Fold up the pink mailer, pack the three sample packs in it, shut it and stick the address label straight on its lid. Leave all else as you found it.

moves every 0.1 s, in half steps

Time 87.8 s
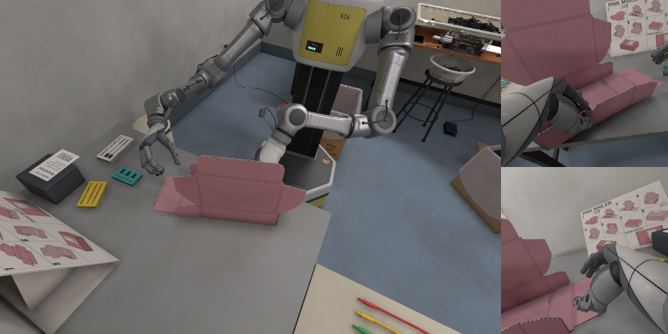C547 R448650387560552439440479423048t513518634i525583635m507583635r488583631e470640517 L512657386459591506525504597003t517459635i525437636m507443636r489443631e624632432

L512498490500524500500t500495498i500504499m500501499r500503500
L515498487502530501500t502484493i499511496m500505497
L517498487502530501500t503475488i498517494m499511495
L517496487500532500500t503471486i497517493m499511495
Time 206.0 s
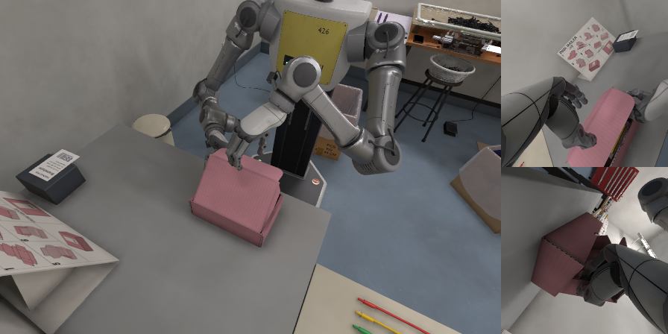C547 R482644373459507409591505459000t517538633i524551634m506553634r489552630e463662509 L508615368495600494582508556064t512489634i525409635m506409635r489408631e601621378

Rt492524490 L497498504
Rt492524490
Rt492524490
Rt492524490
Rt492524490r500497498
Rt492524490 L501500502
Rt492524490i495480488 L502500499
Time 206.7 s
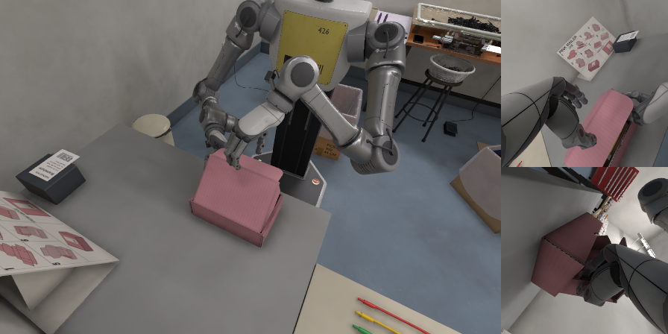C547 R482644373459507409591505459000t517538633i524551634m506553634r489552630e463662509 L507616368495600496582507557064t512489634i525409635m506409635r489408631e600621378

Rt492524490
Rt492524490
Rt492524490
Rt492524490
Rt492524490 L501502502t500499500i500501500m500501500r500501500
Rt492524490 L504508503
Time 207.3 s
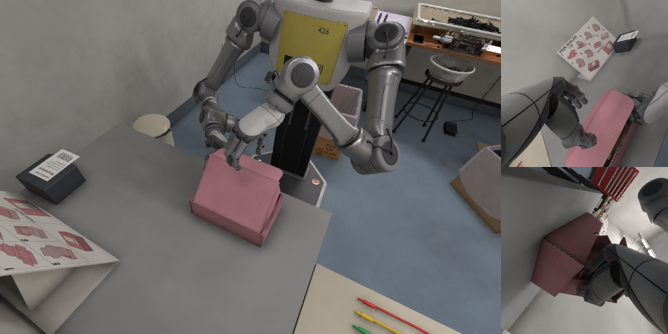C547 R482644373459507409591505459000t517538633i524551634m506553634r489552630e463661509 L507616368495600496582507557064t512489634i525409635m506409635r489408632e600622378

Rt495514495i498488494m500499500r500499499 L504516503
R498502501t499501500i500499500m500499500r500499500 L505526502499500503500
Rt500499500i499501500m500501500r500501500 L504534500
R495504504 L504536500499500503500
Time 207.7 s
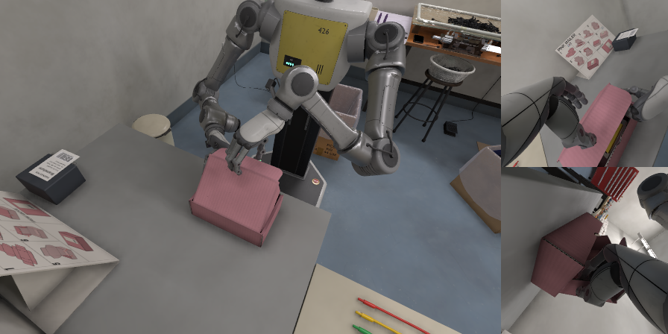C547 R482644373459507409591505459000t516536633i525552634m507553635r489552630e463661510 L508622368494600496582508557062t512488634i525410635m506410635r489409632e603626380

R496502506i499501500m500502500r500502500 L504532503
R500498509t500499500i499501500m500502500r500502500 L504524503498500501500
R505496520t500497500i500503500m500503500r500503500 L503512501
R514496538t499493500i500510499m500509500r500509501e516510528 L503504501
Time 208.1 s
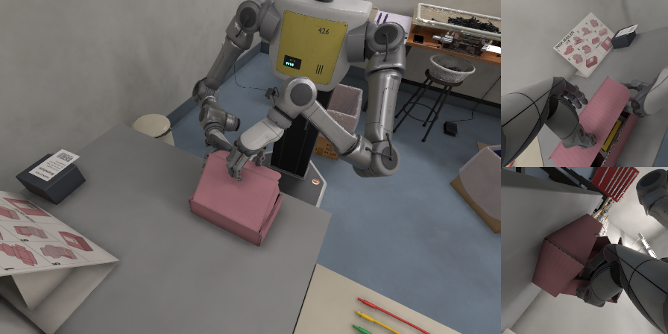C547 R482645375459507409591505459004t516535633i524555635m507555634r489555630e463661512 L508627368493600495582509557063t512489634i525410635m506410635r489409632e605629382

R521494552t498491500i501517500m500515500r500514501e518512542
R521492561t498489501i500520501m500516501r500521501
R503490565505500496500t499493501i500512501m500512501r500516500
R471488568511498490500t499497501r500513500
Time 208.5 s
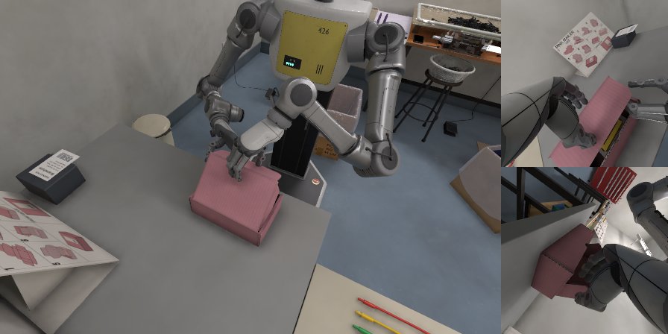C547 R485643388459509409591505459033t514524634i524575635m507572635r489575631e464662523 L508627368493600495582509557062t512489634i525410635m506410635r489409632e605629382

R445486560515498486500m500503500r500502500
R435482545520498481500t500497500i500504501m500505500r500502501
R439478521524496480500t499493500i500507501m500508500r500504501
R452474492525496479500t498490499i500510500m500510500r500508500
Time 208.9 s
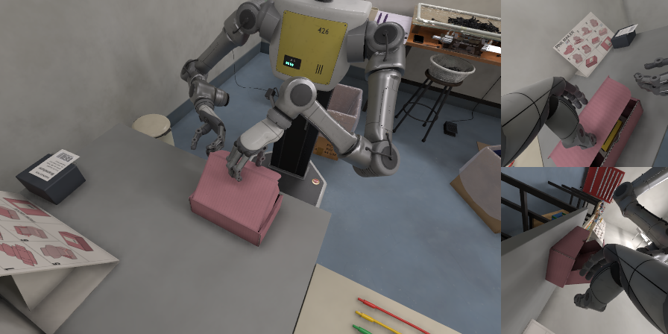C547 R472641398464527411592498462041t514521634i524578636m507579635r489580631e445646532 L508627368493600495581509557063t512489634i525410635m506410635r489409632e605629382

R464470471527496478500t498490500i500510500m500510500r500509500
R469466459528496475500t499494500e424410439
R470466457528496475500t500498500e434406437
R470466457529496477500t500501500e440400436
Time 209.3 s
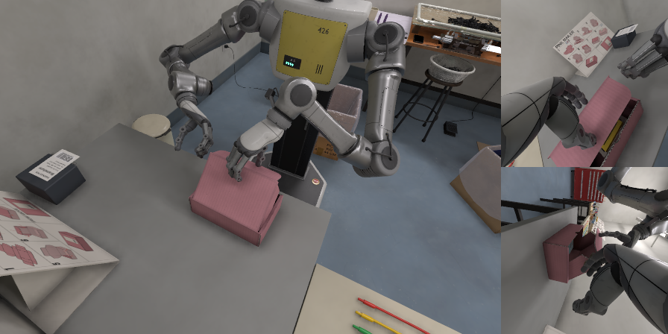C547 R465635390473550418592489463060t512512634i525588636m507588635r489588631e429627521 L508627368493600495581509557063t512489634i525410635m506410635r489409632e605629382

R469468455529496477500e448398434
R469468455528496475500e460404435
R471470454528496475500e472418433
R475472452528496475500e486438425
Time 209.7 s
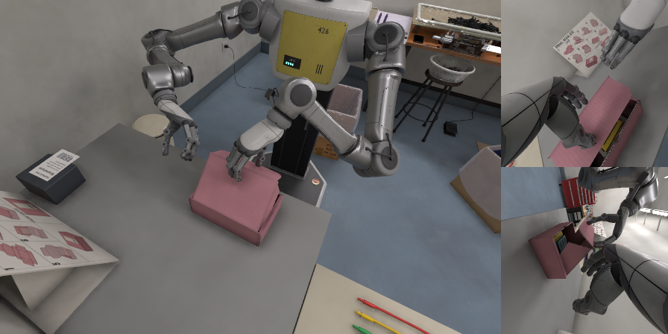C547 R458630380486570430591481463059t512513634i524588636m507588635r489589631e420607507 L508627368493600495581509557063t512489634i525410635m506410635r489409632e605629382

R487478446528494475500
R504488440526494476500 Lt500499499
R520498432526496476500
R537512424527496478500
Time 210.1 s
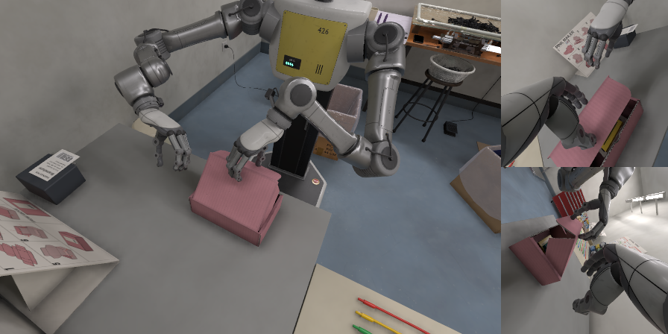C547 R458628367503584446588472461059t512513634i524588636m507588635r489589631e422603488 L508627368493600495581509557063t512489633i525410635m506410635r489409632e605629382

R547520419527496478500 Lt500499500
R555526416525498479500
R557530421523498480500
R558534427521498483500
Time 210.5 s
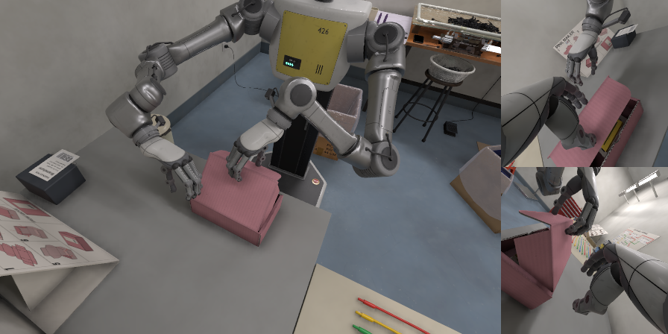C547 R470635350520591464584465458059t512513634i524588636m507588635r489589631e433605463 L508627368493600495581509557063t512489633i525410635m506410635r489409632e605629382

R557538439516498488500 Lt500499501
R557544452510500493500
R557548466505500496500e550514451
R556554477
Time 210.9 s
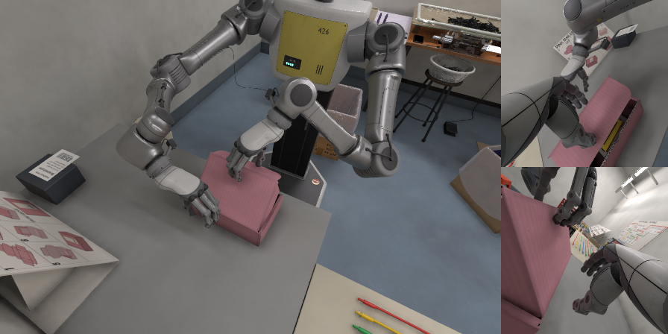C547 R481643340527592473582463456059t512513634i524588636m507588635r489589631e446607448 L508627368493600495581509557062t512488634i525410635m506410635r489409632e605629382

R551552486500502500500
R545548496
R533536504
R519524511
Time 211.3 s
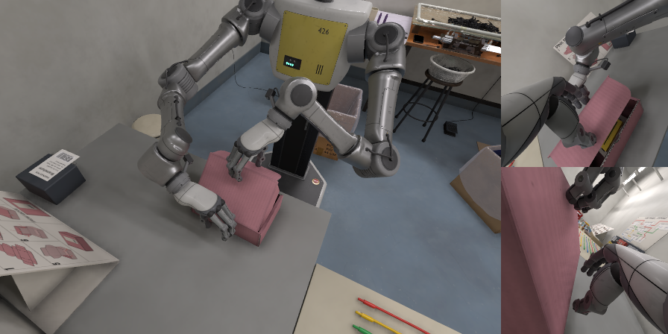C547 R492655337528592473581463455059t512513634i524588636m507588635r489589631e451613446 L508627368493600495581509557062t512488634i525410635m506410635r489409632e605629382

R508512512
hold
R502498504 Lt500501499
hold
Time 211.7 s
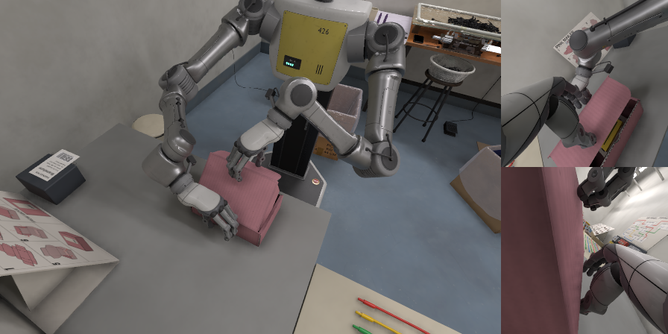C547 R493657338528592473581462455059t512513634i524588636m507588635r489589631e451614447 L508627368493600495581509557062t512488634i525410635m506410635r489409632e605629382

hold
hold
R501498502
R499498503 L502502504499500503500t500499500i500501500m500501500r500501500
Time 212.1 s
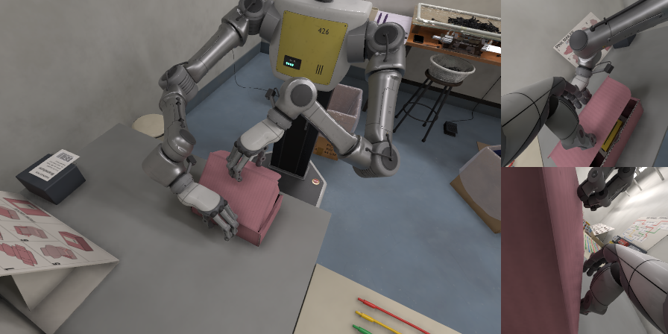C547 R493657338528592473581462455059t512513634i524588636m507588635r489589631e451614447 L508627368493600495581509557063t512489633i525410635m506410635r489409632e605629382

R498498505500502500500 L503506507496502506500t500499501
R496498511500504500500 L507510510492504511500t500498501
R496498511498504501500 L509516514486504518500i500502501
R497496508498504501500 L510522515483504524500t501496500i500501500m500503500r500503500
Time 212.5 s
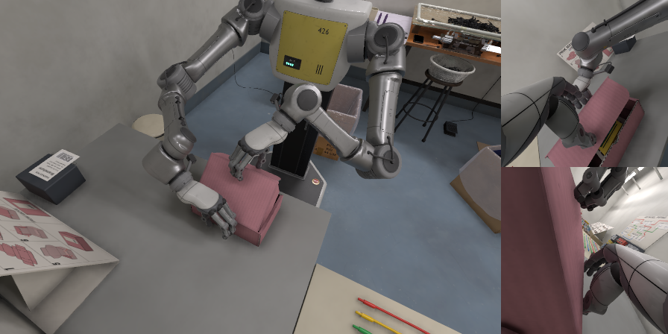C547 R492657339527592472580462453059t512513634i524588636m507588635r489589631e449615450 L509630370482598488581522554061t512488634i525410636m506411635r489410632e610634385

R500496504500502500500 L510522511481502529500t500495500i500503500m500501500r500506500
L510520506480502532500t500492500i500504500m500502500
L510520502480502532500t500493500i500506500m500501500r500504500
L509518500480500532500t500494499m500502500r500503500e553554559
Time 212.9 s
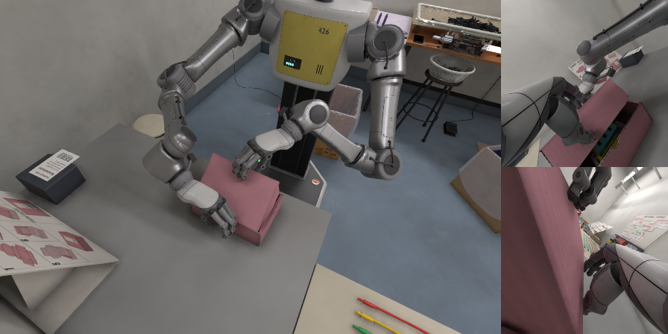C547 R491657340527592472580462453059t512513634i524588636m507588635r489589631e448615450 L510633370460588475574547549054t513483634i525411636m506413635r489416632e621647395

L510518497478500533500t500494499i500506499m500503500r500503500
L510518497478500533500t500495499i500506499m500503500r500503500
L510518497479500530500t500495500i500506500m500503500r500503500
L508520498483500524500t500496500
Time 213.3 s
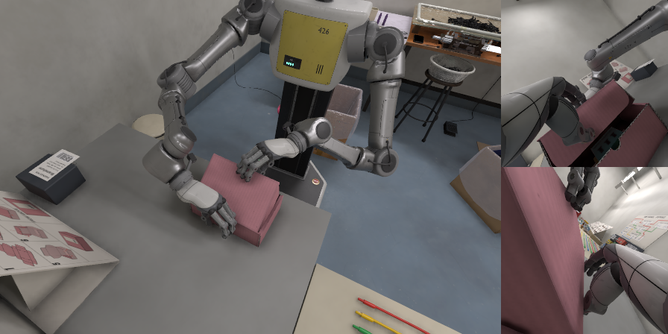C547 R491657340527592472580462453059t512513634i524588636m507588635r489589631e449615450 L511635369444574464562567541047t514479634i525414635m506416635r489419632e630658410

L508520503488500517500t500497500m500502500
L507520505492500511500t500496499i499507499m500503499r500503500
L505514506495500507500t500496499
L504510505t500496499m500502500
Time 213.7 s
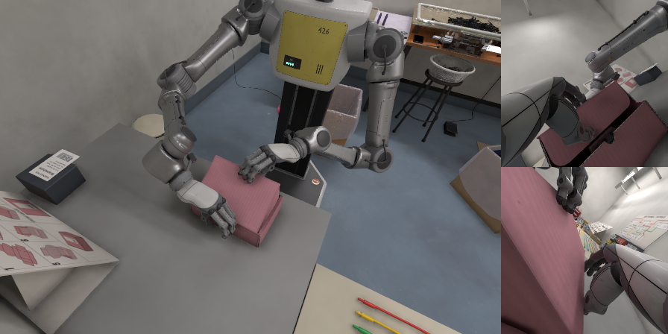C547 R491657340527592472580462453059t512513634i524588636m507588635r489589631e449615450 L512639370437566459556575536044t514477633i525415635m506419634r489422632e632664420

Ri501500500 L503504501t500496500
Lt500496500
Ri501500499 Lt500496500i500507500m500502500r500501500
Lt500495500
L503502501t500495500
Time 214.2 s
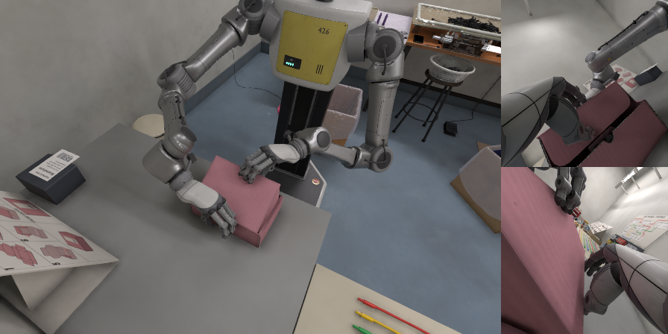C547 R491657340527592472580462453059t512513634i525588635m507588635r489589631e449615450 L512639370437566459555575536042t514477634i525416636m506420635r489423632e632664421

Lt500495499r500501500
L503506501503502496500
L504510503504502494500t500496499
Ri500501501 L505510502505502491500t500495499i499508499m500503500r500502500
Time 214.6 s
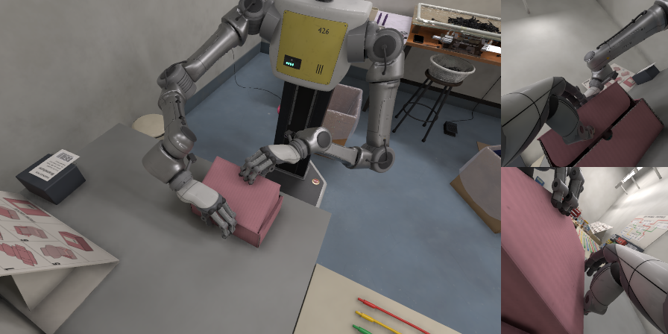C547 R491657340527592472580462453059t512513634i525588635m507588635r489589631e449615450 L512640370438568460557574537040t514475634i526417636m506420635r489424631e634663420

L504510503506502488500t499496500
Ri500500501 L504510503509502487500t500498500i499504500m500501500r500501500
L504508505512500483500t500501500i500499500m500499500r500499500
L504504505515502480500i500497500m500498500r500498500
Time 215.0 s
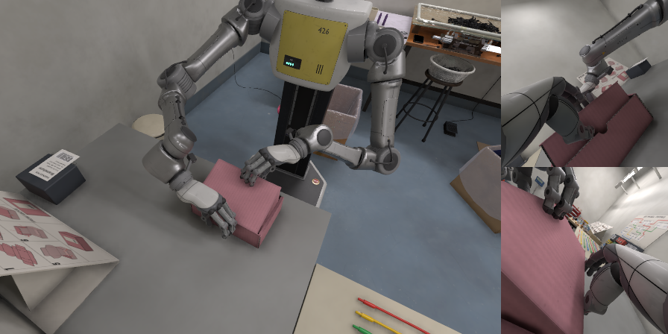C547 R491657340527592472580462453059t512513634i525589636m507588635r489589631e449615450 L513643371445576466564565541039t514475634i525418636m506421635r489426631e635660414

L506500504519502475500t500501500m500498500r500497500
Ri500499500 L507500505524504473500t500499500i500501500m500501500r500499500
L510502506524504471500t500499500i500501500m500502500
Ri500498500 L509506509520502473500t500503500i500498500m500499500r500497500
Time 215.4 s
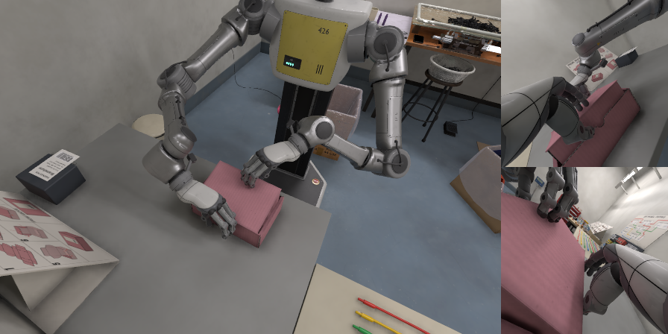C547 R491657340527592472580462453059t512513634i525589636m507588635r489589631e449615450 L515644372460590480576544548042t514475634i526416636m506417636r489423632e633650400

R502498504i500499500 L510514511516500474500t499508500i500493500m500495499r500492500
L507522510515500480500t498511500m500493499r500488500
L503524507511500486500i500497500m500495499e494486483
L503522505506500490500i499501500m501497500
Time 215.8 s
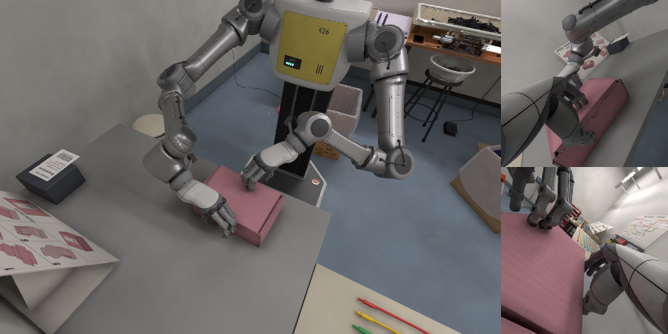C547 R492657340527592472580462453059t512513634i525588636m507588635r489589631e448615450 L517649374474596490581528552058t513485634i526410636m506410634r489413632e631645395

L502518504
Ri500501499 L499510503501502497500t500501500
Lm501501501
L499504503502500499500m501502501
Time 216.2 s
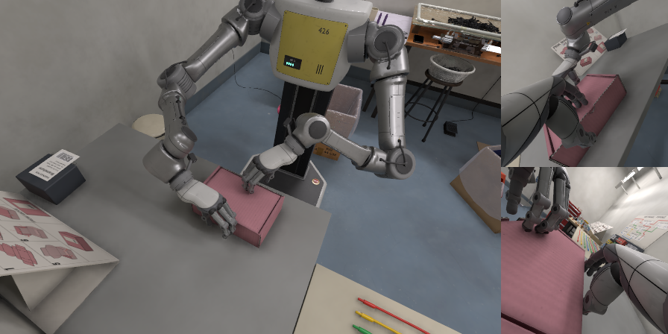C547 R492657340527592472580463453059t512513634i525588635m507588635r489589631e448615450 L518651374476597491582525552060t513486634i525411636m506408634r489411632e631645394

hold
Lm501503501
R500490500 L499492503m501503502
R498476496 L500466500502502499500m501504502
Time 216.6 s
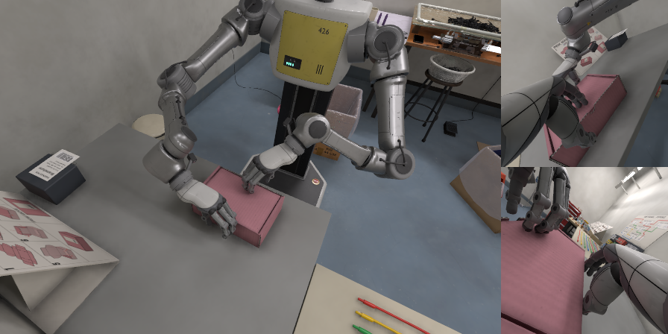C547 R492656340527592472580462453059t512513634i525589635m507588635r489589631e448615450 L518650375476597491582525552060t513486634i525412636m507409635r489411632e630645394

R495452494500502500500 L503446483503508496500t500497500i500502499m500502500r500503500
R492424488e492456484 L513452454505520491500t501494500i500506499m499504499r500507500
R491420486500502500500e495452480 L520462430508528489500t502490500i500509500m499506499r500510500
R495436489e499464485 L524470417510532488500t502489500i500511500m499509500r500510500
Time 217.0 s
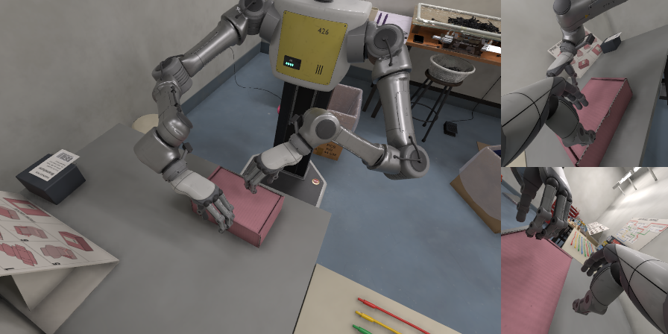C547 R490643337526592472579462452059t512513634i525589635m507588635r489589631e446607448 L520641366481598497589518542049t513481634i525417635m507414635r489418632e633632384

R497460495 L523474411510534488500t500497500i500504500m500511500r500505500
R498482501 L523476411510534488500t500498500i500504500m500505500r500504500
L523474411510534488500t500498500i500502500m500504500
L523474411508532489500t500495500i500503500m500500499
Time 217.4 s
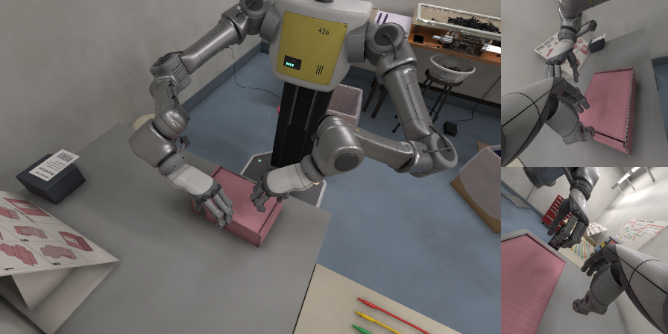C547 R489638336526592472579463451059t512513634i525589635m507588635r489589631e446604447 L525638349491599507597508521037t514476634i525423635m506423635r489424632e634614374

L521478423506528490500t500501500i500501500m500501500
L516484446505522493500t500499500m500501500
L509488469505514496500t500493499i500504499m500502500
L504492489501506497500t500499500i500501500m500501500
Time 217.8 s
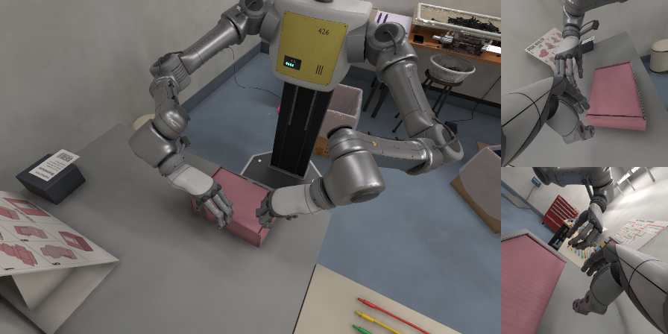C547 R489638336526592472579463451059t512513634i525589635m507588635r489589631e446604447 L529634334499599515600501501032t515473634i525425635m506425635r489425632e627604370

L500496500t500498500i500502500m500501500
Lt499503501i500498501
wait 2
Lm500499500
hold
